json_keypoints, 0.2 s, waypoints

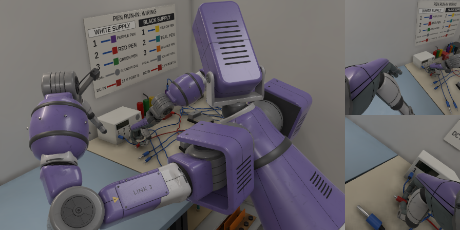R 600 -92 808, -1 7 -100, 99 13 0, 0, tips 18 39 105, 18 59 107, 6 44 67, -10 42 59. L 451 232 1077, -9 -49 -87, -99 17 0, 96, tips 15 12 123, 21 -106 124, 4 -106 125, -13 -107 122. Base. Camera -259 741 1456, 58 -71 -40, -79 -62 -5
{"right": {"points": [600.4, -100.3, 927.3, 589.7, -93.0, 807.5, 609.5, -90.3, 807.6], "thumb": [18.0, 38.7, 105.0], "index": [18.2, 59.4, 107.2], "middle": [6.2, 43.9, 66.6], "ring": [-9.8, 42.0, 59.3]}, "left": {"points": [461.6, 290.5, 1180.9, 394.3, 241.7, 1076.7, 508.5, 221.7, 1076.8], "thumb": [15.1, 12.0, 123.1], "index": [21.1, -105.7, 124.2], "middle": [4.0, -106.2, 125.3], "ring": [-12.5, -106.9, 121.5]}, "base": [0.0, 0.0, 0.000]}

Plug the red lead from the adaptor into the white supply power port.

{"right": {"points": [600.9, -102.1, 952.3, 589.8, -94.6, 832.6, 609.8, -93.2, 832.5], "thumb": [20.0, 51.7, 97.0], "index": [21.2, 45.4, 99.2], "middle": [6.2, 43.9, 66.4], "ring": [-9.8, 42.1, 59.0]}, "base": [0.1, 0.0, 0.000]}
